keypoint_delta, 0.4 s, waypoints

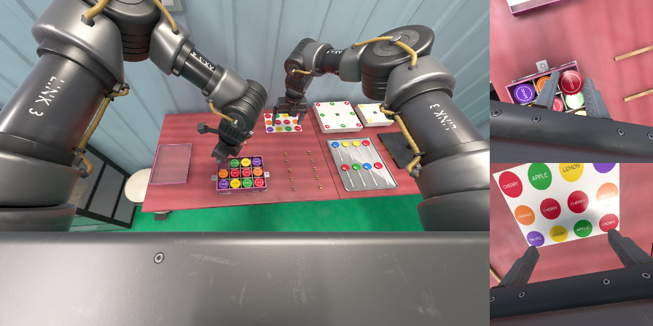R 186 550 533, 0 100 0, 100 0 5, 106. L -85 508 328, -31 94 15, 44 0 90, 37. Base. Head 0 60. Camera 598, 0 86 50, 100 0 0

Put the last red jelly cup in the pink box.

R499500500501501501501500500 L501501499496501495501500502 B500500500
